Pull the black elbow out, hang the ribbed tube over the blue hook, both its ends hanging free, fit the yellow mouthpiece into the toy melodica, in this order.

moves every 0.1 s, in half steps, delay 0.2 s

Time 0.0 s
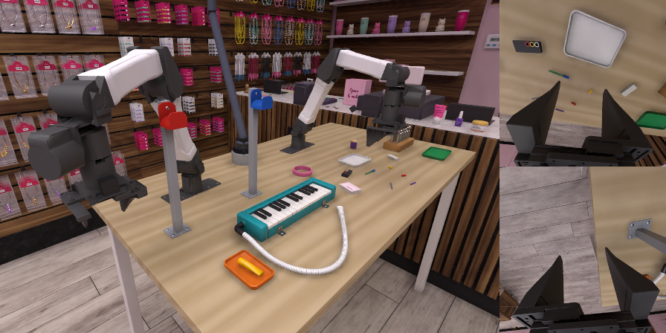C523 R421580379500600499569501573075 L616582511498600502568500573075

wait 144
R516478494490502496460
R534456486478504494460
R558432472466502492466
R580422460460496492500
R596426451460490492500
R604438447464486494500
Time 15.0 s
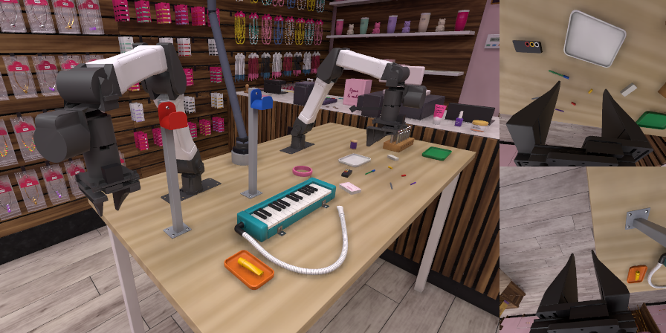C523 R429572375504599485570508571028 L616582511498600502568500573075

R610454447470484496500
R616470451476482496500
R620486457484484496500
R624500467490486496500
R622520483498492496500
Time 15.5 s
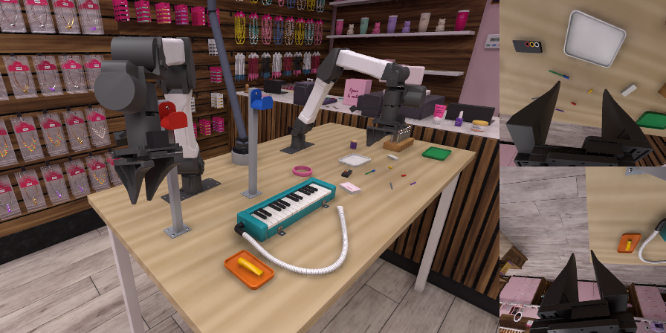C523 R455561364512592462561523576028 L616582511498600502568500573075

R616540505508496498500
R602558531518504500500
R590570555526510502500
R572572580532514506500
R555570596536516508500
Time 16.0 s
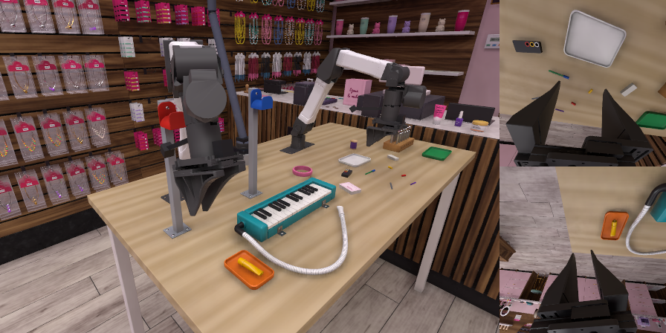C523 R481569364515593467559518579028 L616582511498600502568500573075

R541566608536520512500
R531562608536520514500
R523554596530516514500
R518544574522512514500
R510528546514508510500
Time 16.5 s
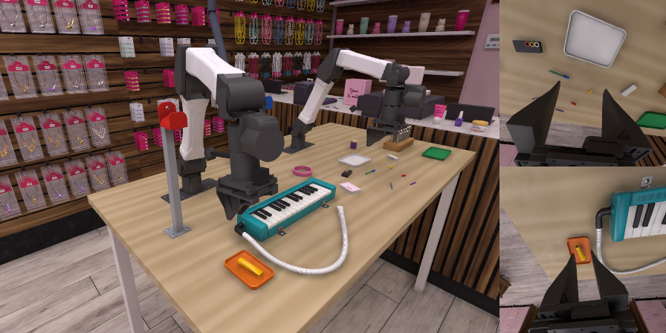C523 R493584387505600492569502572028 L616582511498600502568500573075

hold
hold
hold
hold
hold
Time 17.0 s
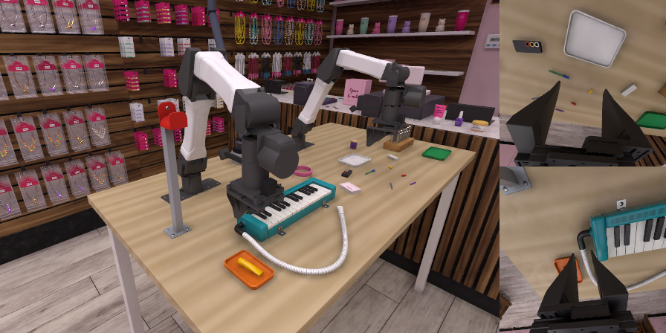C523 R495588394501600499573500569028 L616582511498600502568500573075

hold
hold
hold
hold
hold
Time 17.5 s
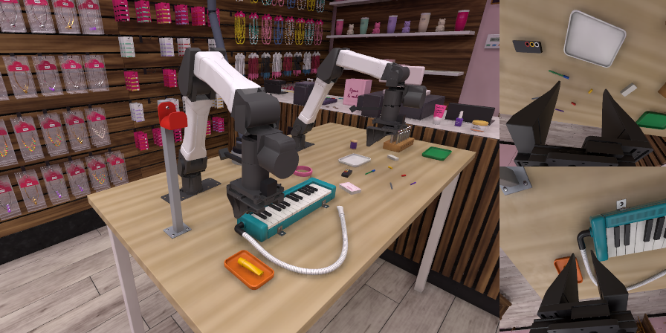C523 R495588394501600499573500569028 L616582511498600502568500573075

hold
R494516504500500500500
R492530502498500500500
R492544504496498500500
R494548500496500498500
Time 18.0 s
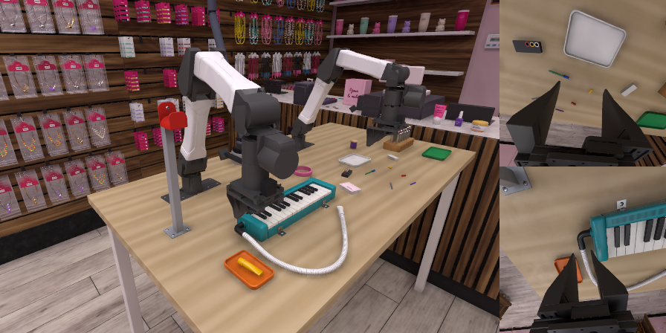C523 R495590394501600499573500569028 L616582511498600502568500573075

R494546500
R496538498
R496530500
R496522502
R496514502
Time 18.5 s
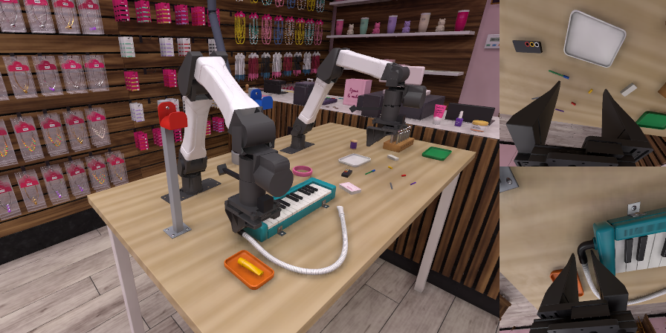C523 R494600394502600497573501569028 L616582511498600502568500573075

hold
hold
hold
hold
hold
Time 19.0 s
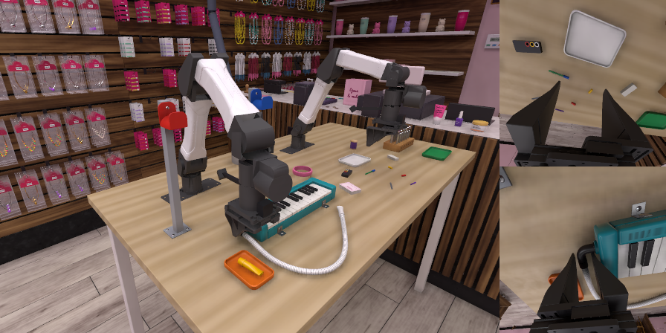C523 R494602395502600497573501569028 L616582511498600502568500573075

R494506500502500500472
R494506498
hold
hold
hold
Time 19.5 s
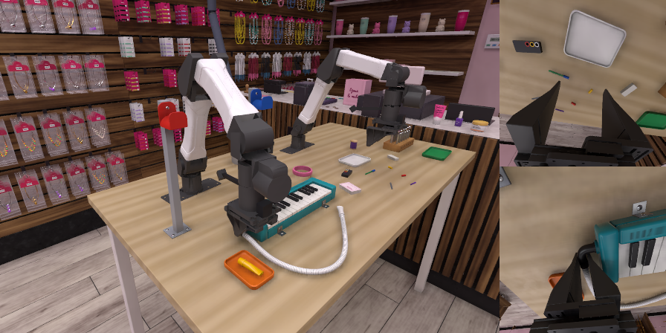C523 R494602394503600497573500568014 L616582511498600502568500573075

R492506500500498504500
R482504488496498508500
R470504476492498512500
R462502464486498516500
R450498452482498520500
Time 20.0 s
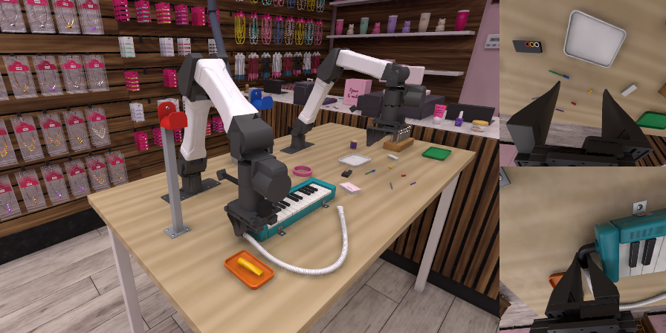C523 R494602394503600497573500568014 L616582511498600502568500573075

R438496440476498526500
R426494428472498530500
R415490415468498534500
R405486405464498538500
R397484399462498542500
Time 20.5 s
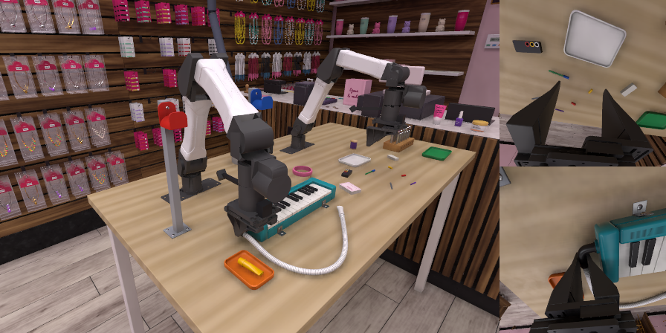C523 R493602393502600496573501568014 L616582511498600502568500573075

R399482403462500540500
R442488448478500524500
hold
hold
hold
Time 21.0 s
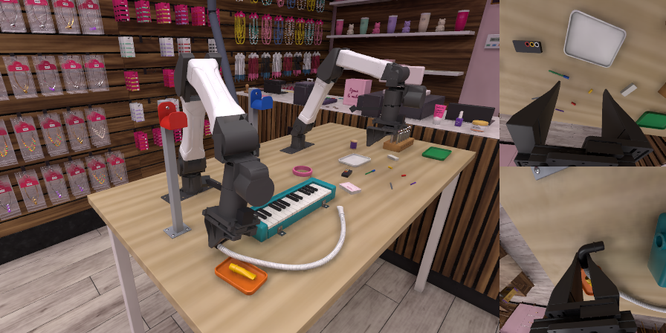C523 R479599380484596478571526565014 L616582511498600502568500573075

R498500498
R502502500504496498500
R506506500510496492500
R518512504516498486500
R520516506520500480500
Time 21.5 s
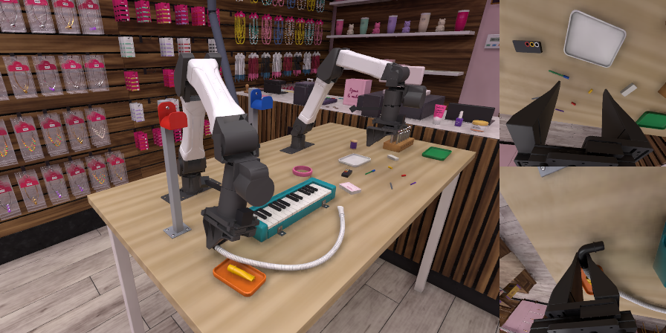C523 R479600380485597479571525566014 L616582511498600502568500573075

R520522506522500480500
R518524506520498480500
R514524504514498486500
R508520504
hold
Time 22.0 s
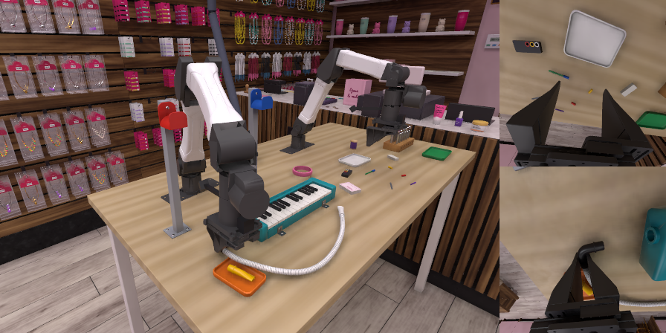C523 R483604381500600494572504569014 L616582511498600502568500573075

R500518504
hold
hold
hold
R500500500500500500500
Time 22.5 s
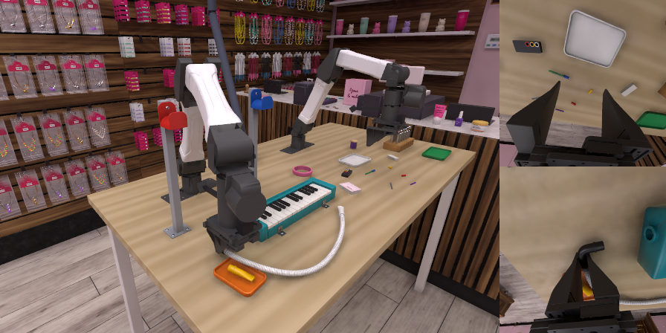C523 R483604381501600494572503569014 L616582511498600502568500573075

hold
hold
hold
hold
R500506500500500500516
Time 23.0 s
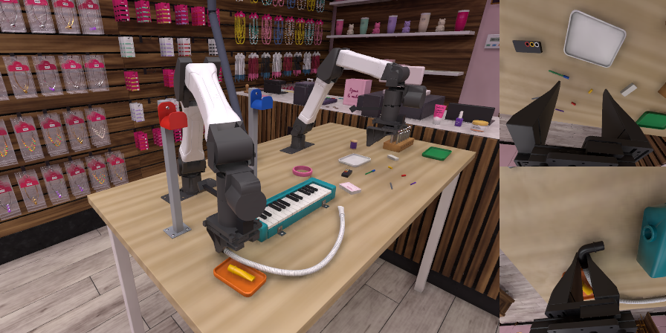C523 R483603381501600494572503569014 L616582511498600502568500573075

hold
hold
hold
hold
hold
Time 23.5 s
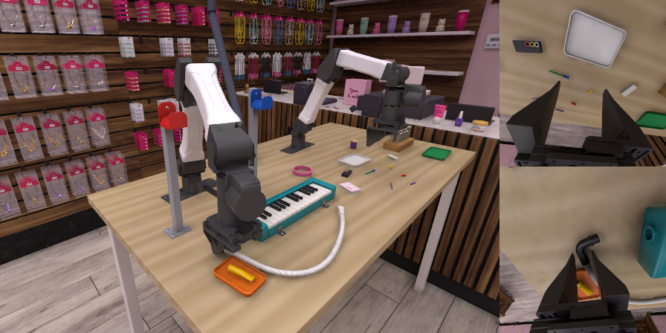C523 R483603381501600494572503569030 L616582511498600502568500573075

R502496502504500498500
R508482504506498498500
R524462502504486496500
R544448494500468492500
R566446492498450488500
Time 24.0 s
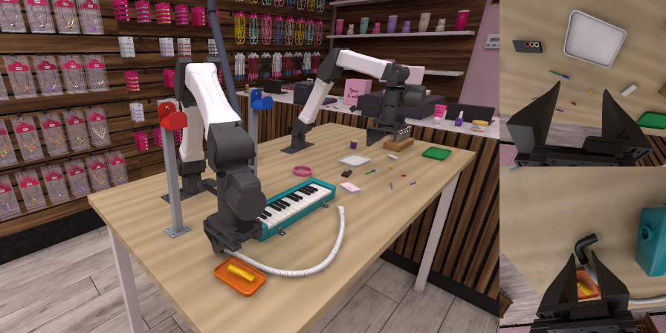C523 R484601382502600497571501570030 L616582511498600502568500573075

R578452492498442486500
R580466492500440484500
R576484492502440484500
R574494492504438484500
R574502492502438484500
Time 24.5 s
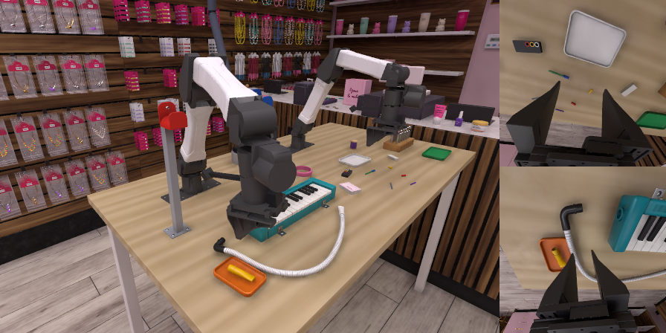C523 R500590380514599499537496593030 L616582511498600502568500573075

R572504492502440484500
R572506494502440484500
R574504494502438484500
R576504496500440484500
R578500498498440482500
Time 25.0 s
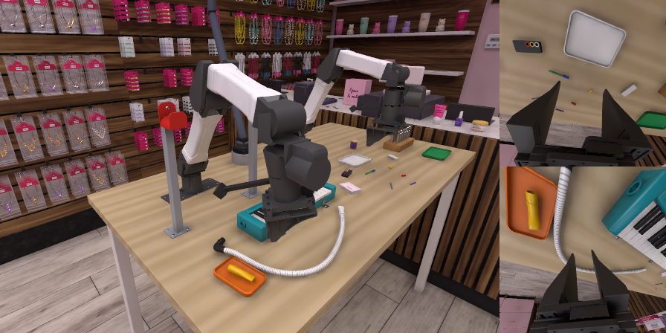C523 R517591378525596510487493599030 L616582511498600502568500573075

R576496500498440482500
R576496500498440482500
R574504502496442482500
R566512504494446484500
R556520508494454488500
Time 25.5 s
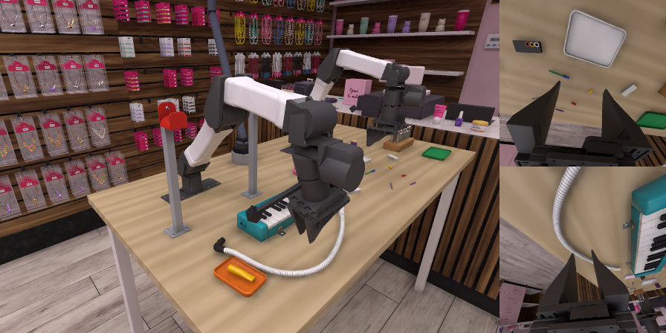C523 R535590377532592521441501581030 L616582511498600502568500573075

R540520508496468492500
R522514506498482496500
R506506506
hold
hold
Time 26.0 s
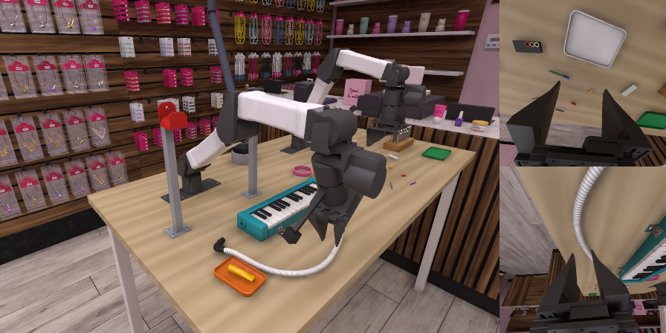C523 R545593377533591526422511562030 L616582511498600502568500573075

hold
hold
hold
hold
hold
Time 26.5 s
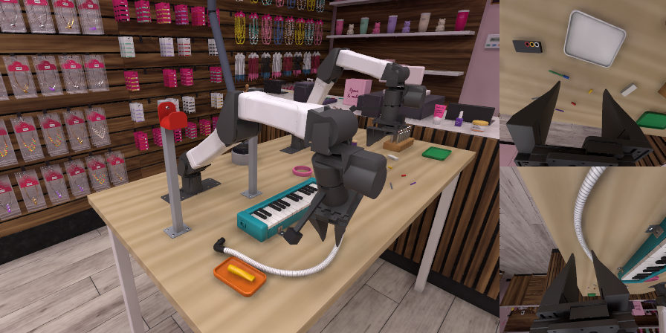C523 R545593377533591526422511562030 L616582511498600502568500573075

hold
hold
hold
hold
hold
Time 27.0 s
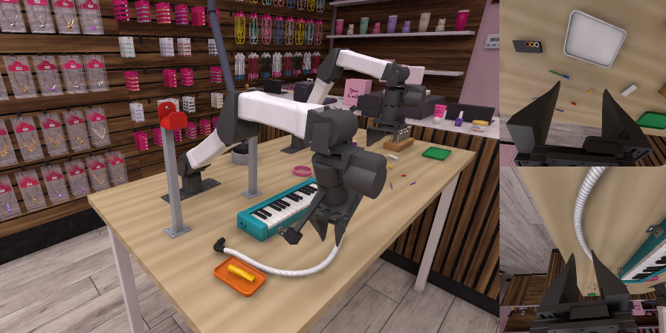C523 R545593377533591526422511562030 L616582511498600502568500573075

hold
hold
R504520504
R508536504504500500500
R508550504506500504500
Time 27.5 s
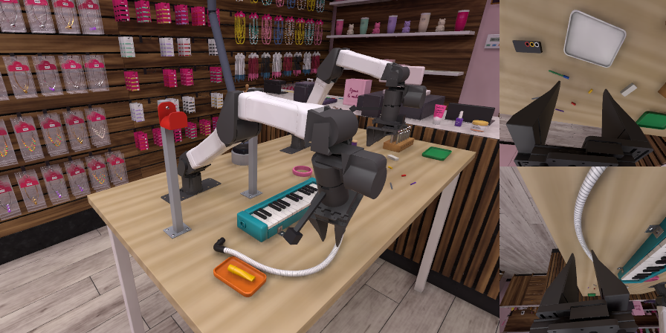C523 R545593377533591526422511562030 L616582511498600502568500573075

R508554502508502506500
R506548500506502506500
R504534500504500504500
R502516500
hold
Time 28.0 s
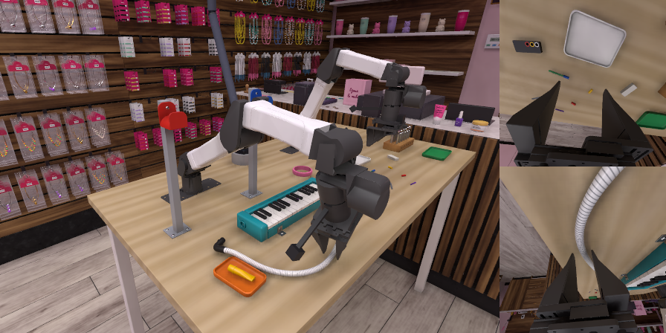C523 R546603377530591529422506563030 L616582511498600502568500573075

hold
hold
hold
hold
R502508502500500502470
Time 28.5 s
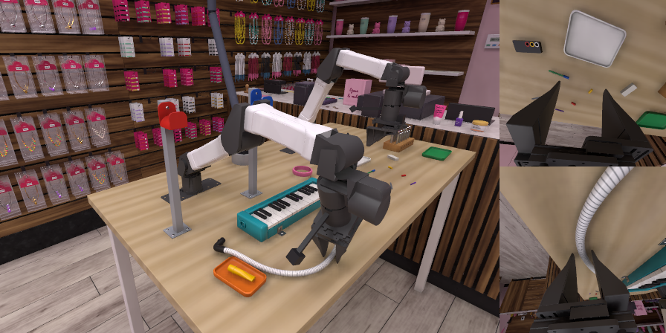C523 R547604377530591529422505563030 L616582511498600502568500573075

R502510502
R502512502
hold
hold
hold
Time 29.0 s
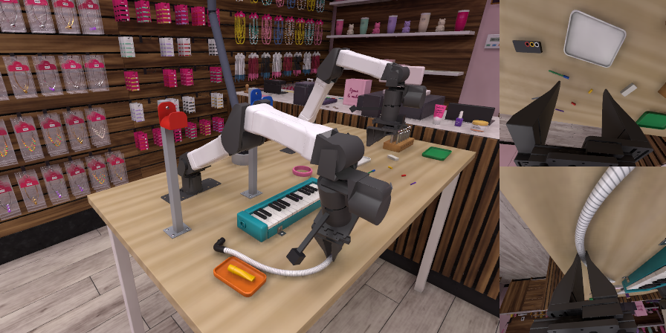C523 R547604377530591529422506563011 L616582511498600502568500573075

hold
R500500502500500498500
R498488498500500496500
R496466500498498492500
R492442496494500486500
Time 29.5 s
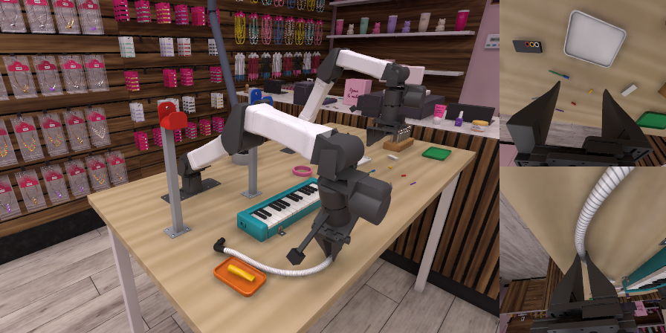C523 R546603377530591529423506563011 L616582511498600502568500573075

R490412492488502480500
R490392490486504476500
R490382492484506476500
R490384496484506478500
R492386504484508478500
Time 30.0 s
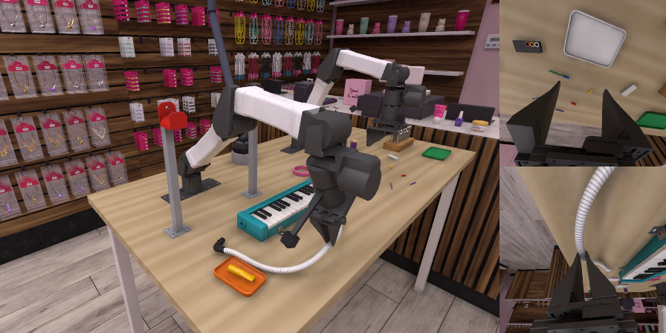C523 R544587376542588523425519563011 L616582511498600502568500573075

R494386508482508480500
R496384514480508480500
R494384516480510480500
R498386526480510482500
R502386534480508482500
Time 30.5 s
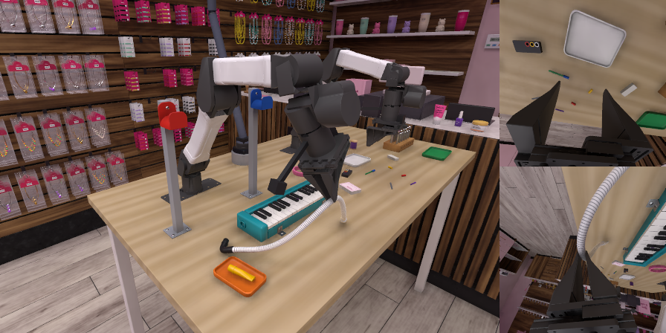C523 R543561378556582508433539563011 L616582511498600502568500573075

R502388542480508482500
R498390548480510484500
R496394554482510486500
R494396562482510486500
R492402570484510484500
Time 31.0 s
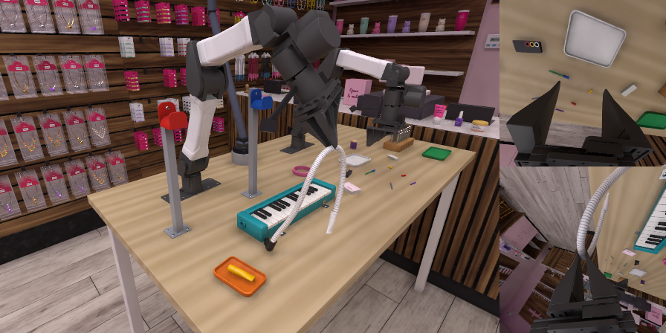C523 R542535387566574491444557561011 L616582511498600502568500573075

R484410578486512486500
R475426586490510488500
R467444592492510492500
R459464596496510494500
R453480598498508496500
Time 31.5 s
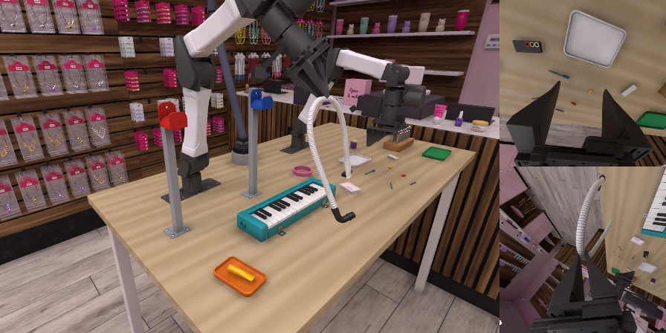C523 R539516405572566479455567559011 L616582511498600502568500573075

R451494598498506498500
R451500596498506500500
R457504586
R462504572498502498500
R470504554
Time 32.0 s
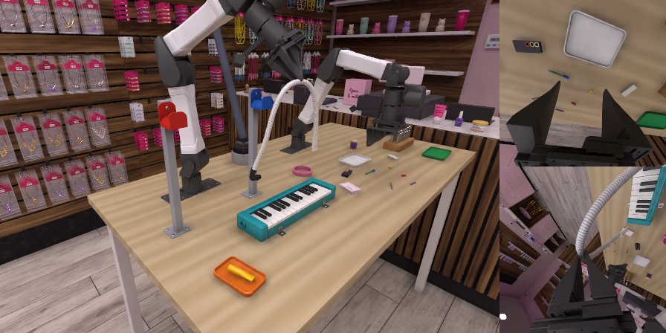C523 R529513428571565474459569560011 L616582511498600502568500573075

R476504538
R486502522
hold
hold
hold
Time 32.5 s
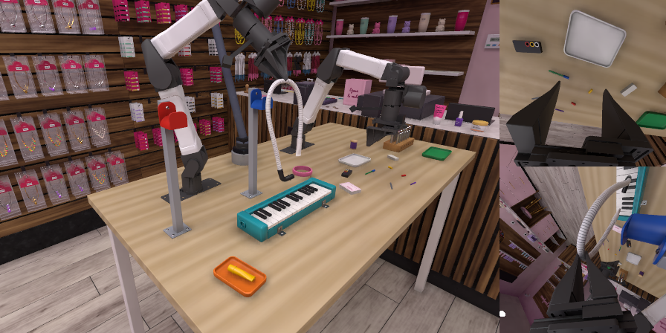C523 R523514438572564473460569560011 L616582511498600502568500573075

hold
hold
hold
hold
hold
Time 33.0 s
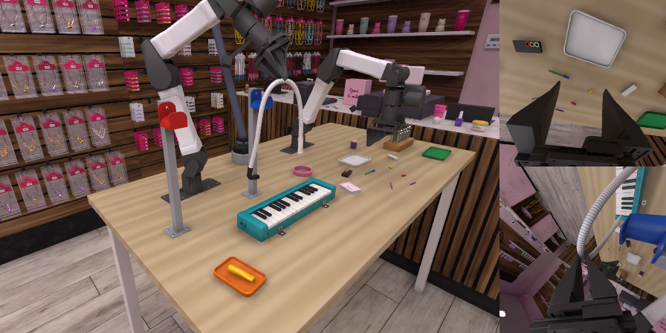C523 R523514438572564473460570560011 L616582511498600502568500573075

hold
hold
hold
hold
hold
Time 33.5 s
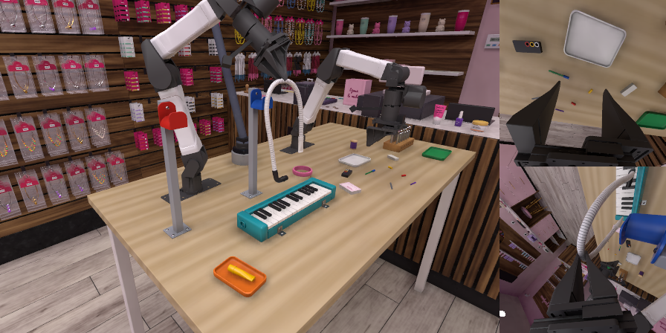C523 R523514438572564473460570560011 L616582511498600502568500573075

R490502510502496500500
R480506522506492502500
R468510536508488502500
R462512544510484504500
R460516548512482508500
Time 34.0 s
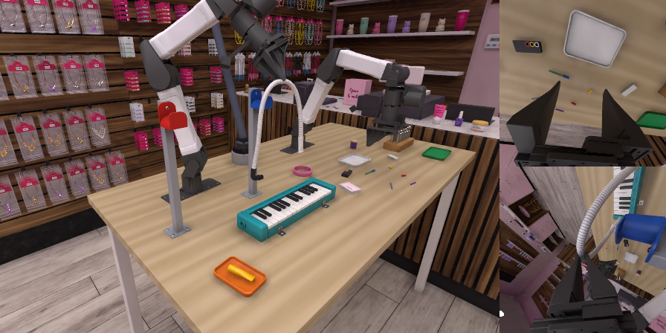C523 R521515441572566477457568560011 L616582511498600502568500573075

R466522548512484510500
R490534544508488514500
R514542536504494518500
R526544528504498518500
R524540522502500518500
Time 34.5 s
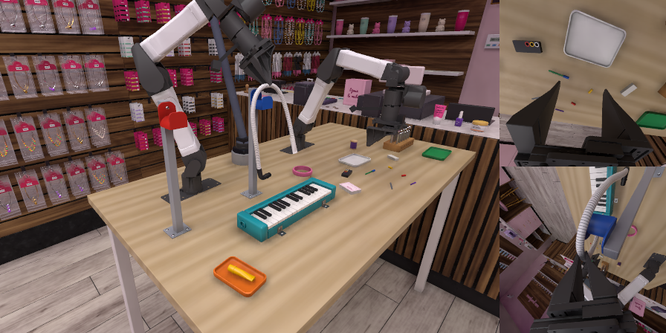C523 R515520451568572491445559559011 L616582511498600502568500573075

R516532514500502514500
R510522510500502510500
R506514506
hold
hold
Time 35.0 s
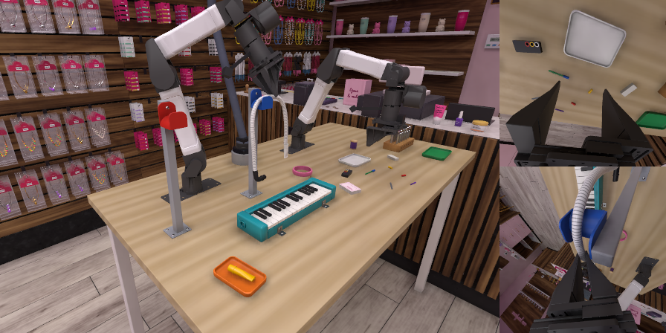C523 R519528455560580492439552560011 L616582511498600502568500573075

hold
hold
hold
hold
hold
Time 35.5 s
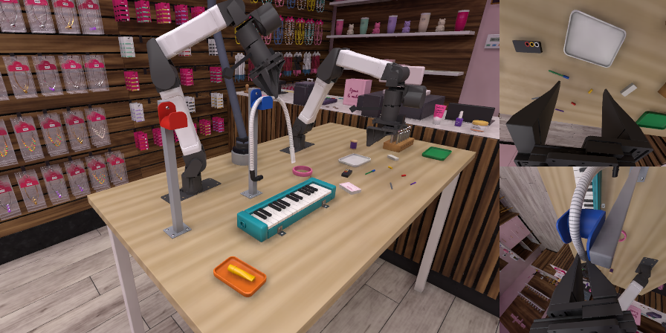C523 R519528456559580491439552560011 L616582511498600502568500573075

hold
hold
hold
hold
hold
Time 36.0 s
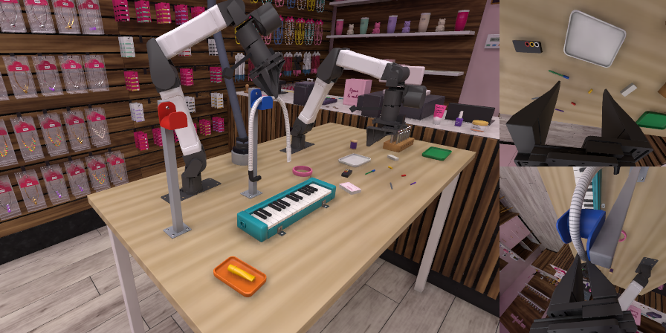C523 R519528456559580491439552560011 L616582511498600502568500573075

hold
hold
hold
hold
hold
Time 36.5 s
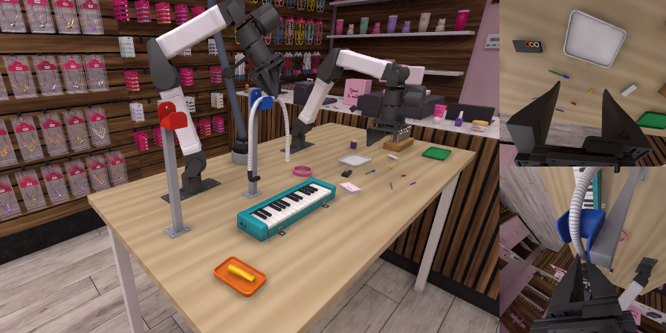C523 R519528456559580491439552560011 L616582511498600502568500573075

hold
hold
R502504502500500500518
hold
hold
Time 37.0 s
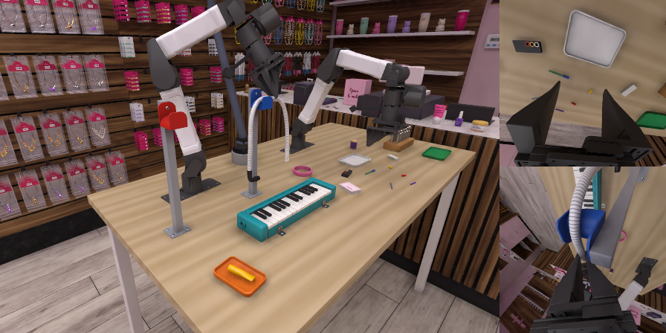C523 R519528456559580492439552560018 L616582511498600502568500573075

hold
hold
hold
R502496502
R502486504502500494500
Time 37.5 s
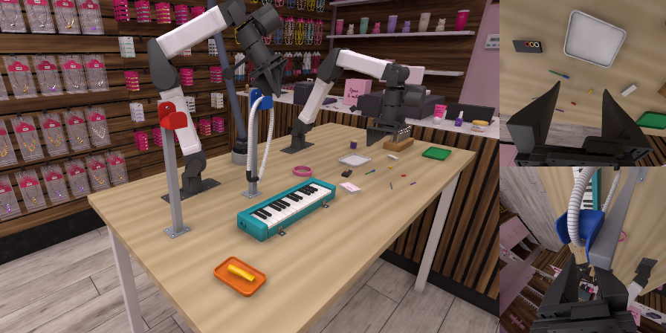C523 R519529456559580491439551560029 L616582511498600502568500573075

R500474506504498488500
R496458508506496480500
R492444506506496474500
R496442486508506474500
R502452458510516480500
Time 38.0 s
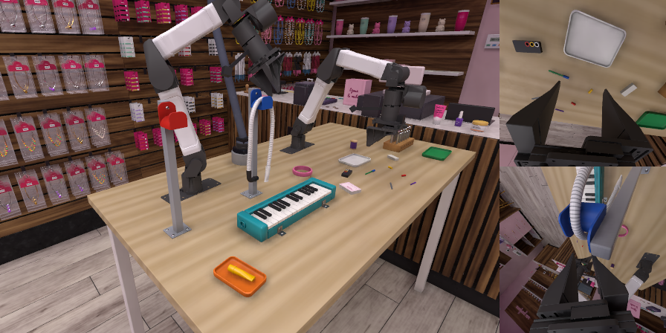C523 R519522457567574495443556560029 L616582511498600502568500573075

R512478426510528488500
R517502400510538496500
R517522386512544502500
R511536384512544504500
R501550390512542506500
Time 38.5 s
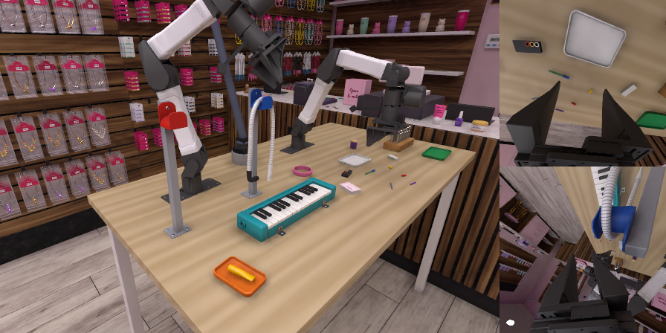C523 R521519439570570483464554576029 L616582511498600502568500573075

R493564398512540508500
R485576402514538510500
R479582406514536510500
R473586412514536510500
R471588416514534508500
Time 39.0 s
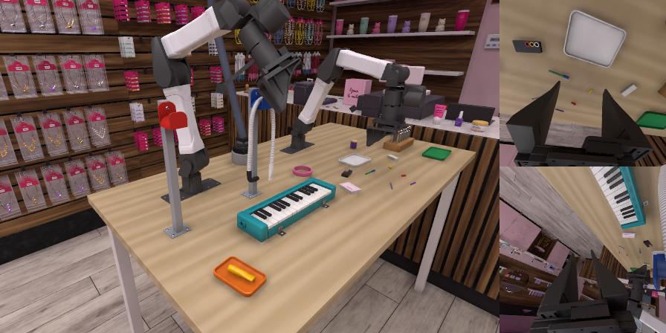C523 R519534414558576470487545589029 L616582511498600502568500573075

R468590422516534508500
R464590424516534508500
R464590426516532508500
R462590426514530506500
R462590424514530504500
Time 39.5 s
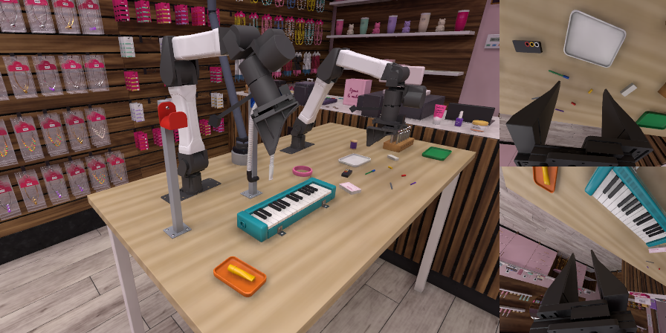C523 R512554396544583465509534594029 L616582511498600502568500573075

R460588424514530502500
R460586424512530502500
R458588424512530502500
R460590424512530500500
R462588426510528500500
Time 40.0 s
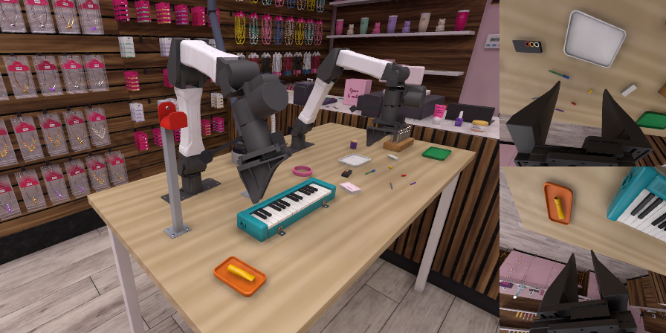C523 R503574377533587464531526591029 L616582511498600502568500573075

R466578436508524500500
R474564452508518500500
R484536472506512498500
R494514486502506498500
hold
